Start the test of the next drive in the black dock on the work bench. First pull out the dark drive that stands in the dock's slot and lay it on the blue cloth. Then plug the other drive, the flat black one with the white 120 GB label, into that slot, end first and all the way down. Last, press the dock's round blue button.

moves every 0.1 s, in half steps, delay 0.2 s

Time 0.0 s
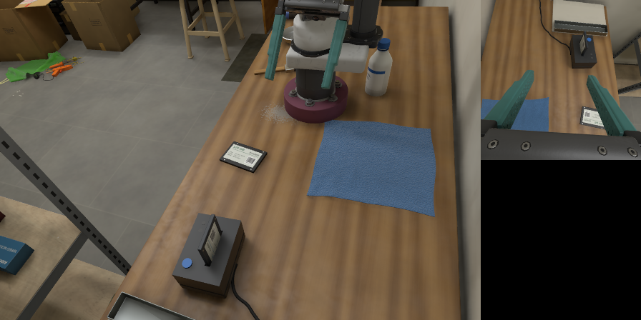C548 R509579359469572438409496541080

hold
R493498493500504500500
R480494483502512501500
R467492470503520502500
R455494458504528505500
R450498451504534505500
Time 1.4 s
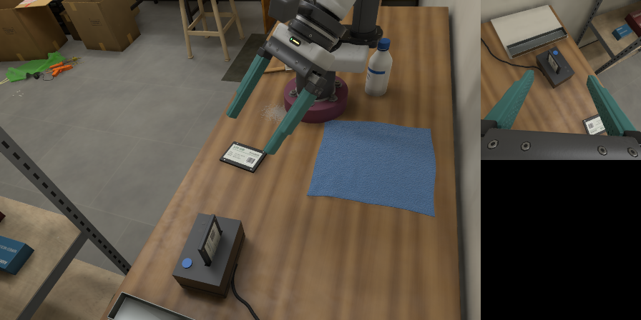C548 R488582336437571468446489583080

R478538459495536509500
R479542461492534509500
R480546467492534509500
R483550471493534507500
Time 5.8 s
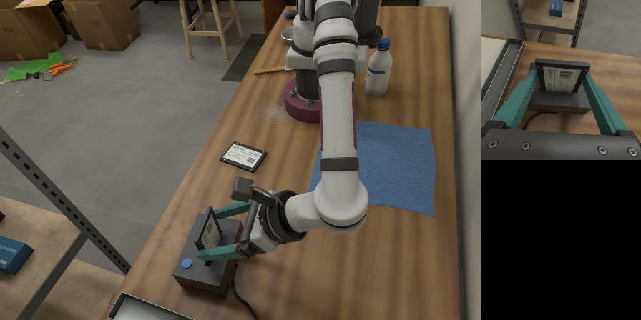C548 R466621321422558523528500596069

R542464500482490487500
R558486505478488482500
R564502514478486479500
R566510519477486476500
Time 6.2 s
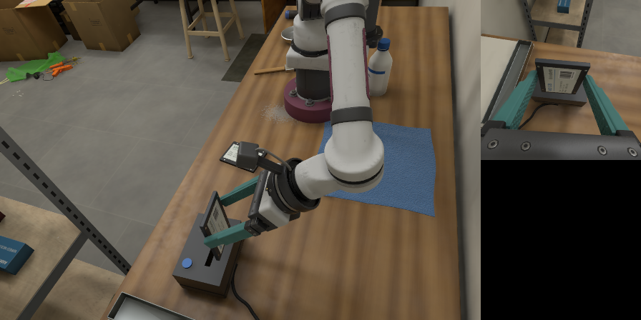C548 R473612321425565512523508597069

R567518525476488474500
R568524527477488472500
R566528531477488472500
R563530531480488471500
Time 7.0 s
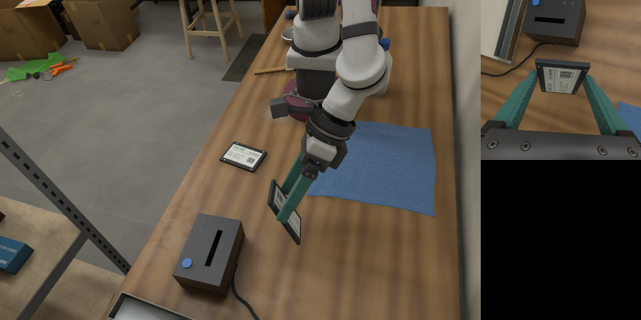C548 R500621332454585475513534593069

R563528527489490465500
R563528527491490464500
R565526528494490464500
R564526530497490463500
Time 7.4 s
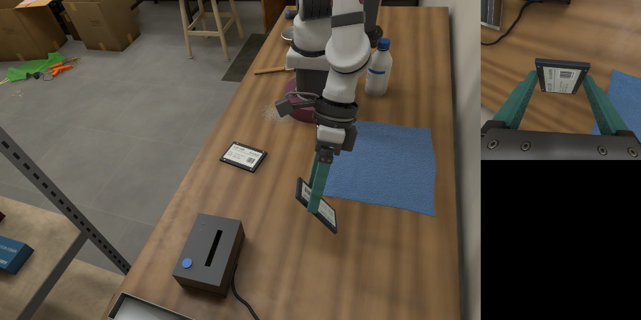C548 R514627337478590464515540590069

R564526530500490465500
R563524531503490464500
R561524535508490465500
R559524538510488464500
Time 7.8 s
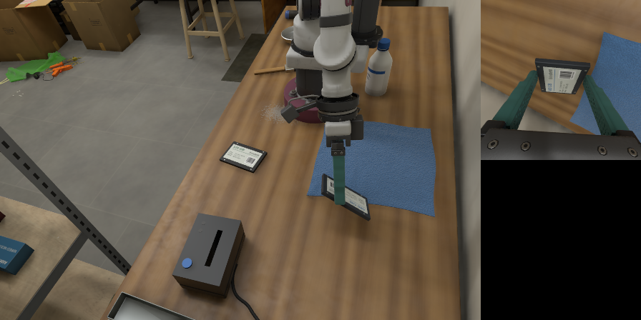C548 R527631343504592461519538591069

R553522540514488466500
R550522540515488467500
R547524543517488468500
R543524545519488469500
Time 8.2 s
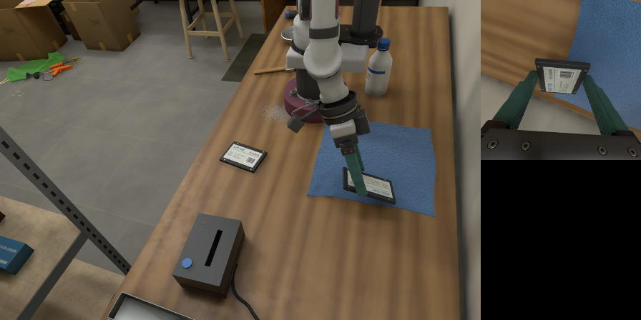C548 R539635351529591470519525595069

R536524545521490473500
R532524543519490477500
R525522536516492482500
R517516527512494488500
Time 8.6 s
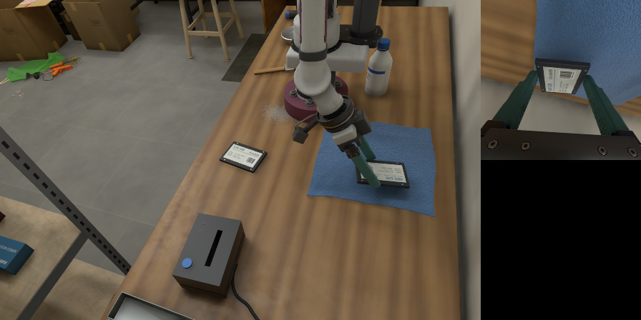C548 R548640361550585485516508598069

R508508514506496494500
hold
hold
hold
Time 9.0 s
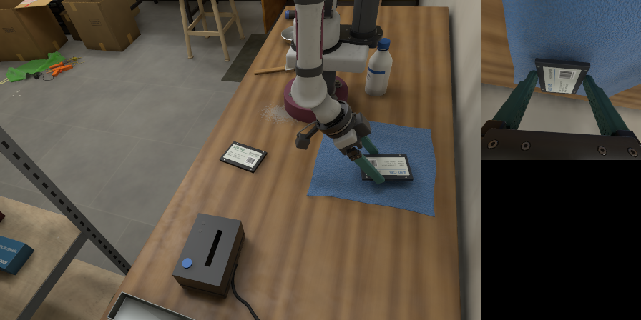C548 R551643366557582493512500599069

R500514500501500498500
R500526500
R500526500
R500520500
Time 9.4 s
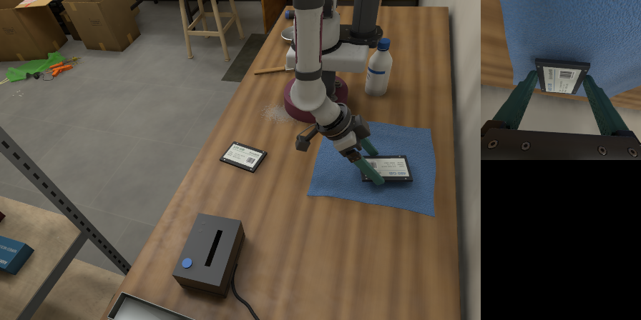C548 R551645366557582493512500599069

hold
R500502500500500500511
hold
R500500500
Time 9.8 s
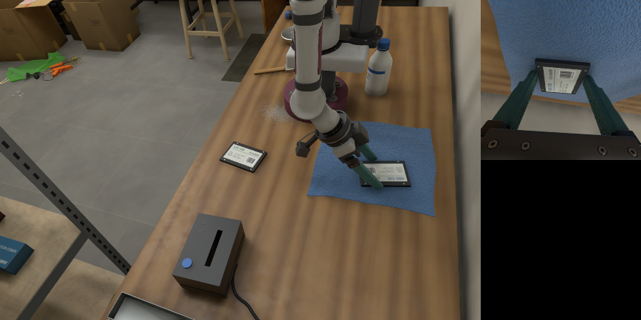C548 R551649366557582493512500599069

hold
hold
hold
R498482499
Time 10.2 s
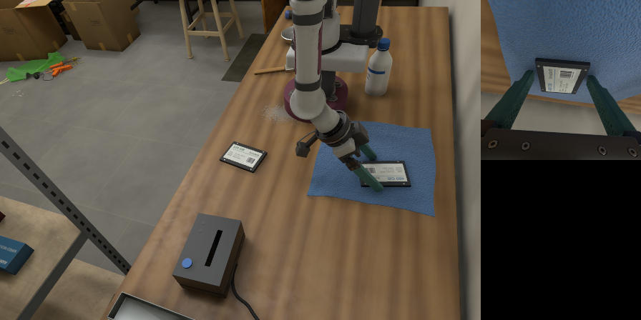C548 R551649366557582493512500599080

R496464495498502503500
R485462482493506512500
R474470470490512520500
R464482464489514526500
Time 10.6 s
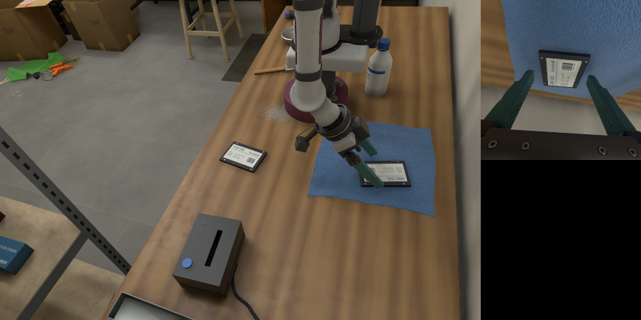C548 R551644365555583492513501599080

R459494463488512530500
R454498467489512533500
R451498472490512531500
R450498479492512533500
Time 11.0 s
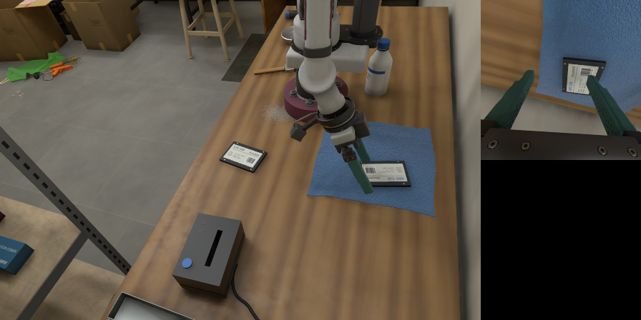C548 R543641357537591480521513597080

R448498485495512535500
R446498493500512535500
R443498498501512536500
R442498507502514534500
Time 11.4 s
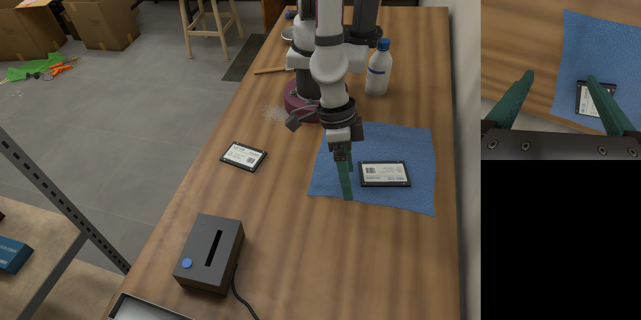C548 R532640353512596474525523594080

R442498514507514535500
R443500521510512534500
R445500529514512534500
R447500533515514533500
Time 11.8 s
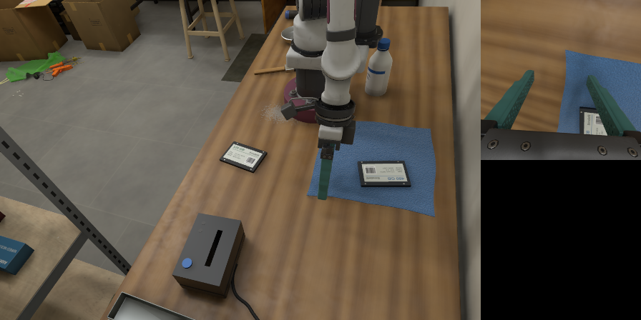C548 R520640355486596477527526593080

R449502537518514532500
R452504541519514530500
R454504545520514529500
R456504546523514528500
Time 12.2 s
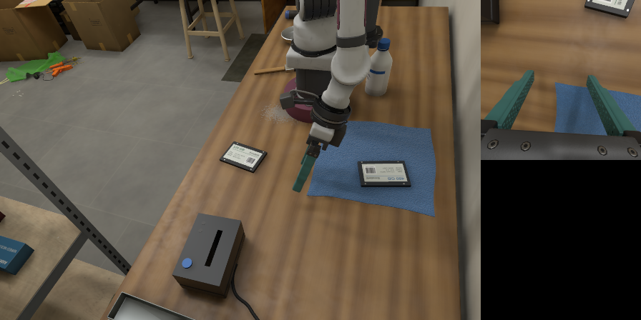C548 R508640362463592490530522593080

R456504546523514528500
R458502545524514526500
R458502545524514526500
R459502543524516526500
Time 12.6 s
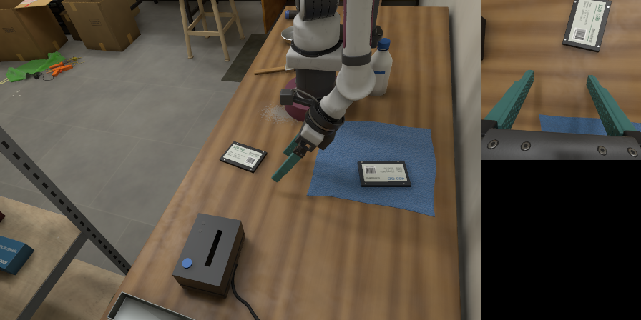C548 R499641372445583509536515592080

R461502541523516524500
R462498535524516522500
R465494530522516521500
R472494523518514516500
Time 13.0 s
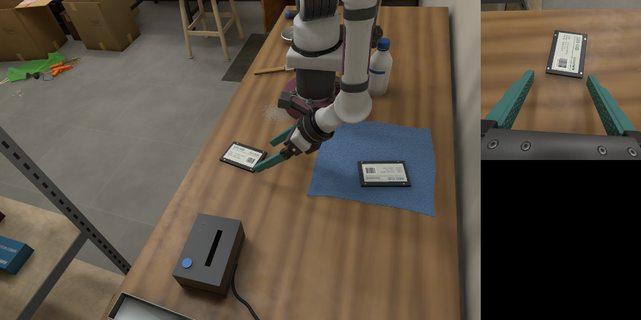C548 R490641381434569529545506589080

R481494516513510510500
R490496508
hold
hold
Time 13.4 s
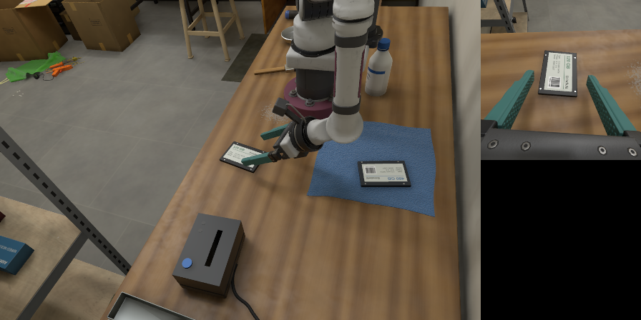C548 R485640386431558543553500585080

R492514502
R485528505502500501500
R487532506
R491528504
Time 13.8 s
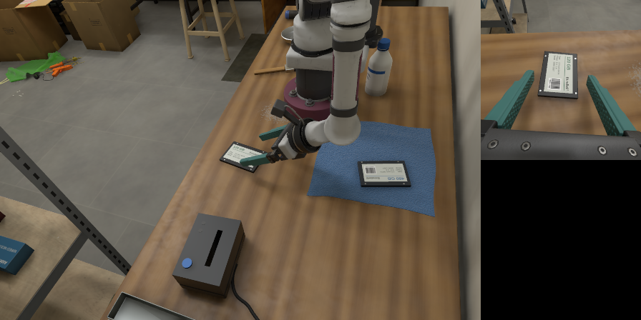C548 R484642386431558543553500585080

R494524501
R497518501
R497510501
hold
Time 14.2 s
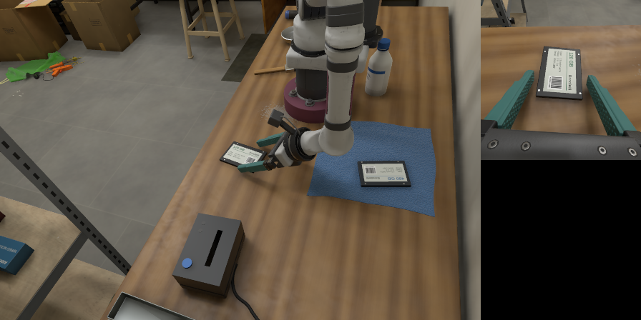C548 R482647387430557544553500585080

hold
R500500500500498500460
R500500500500498500460
R500500500500500500460
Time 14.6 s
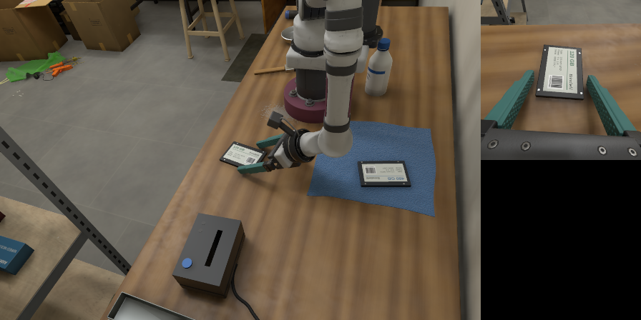C548 R481648387430557543553500585080

R501500498500500500460
R500500500500500500490
R500500500500500500490
R500500500500500500490
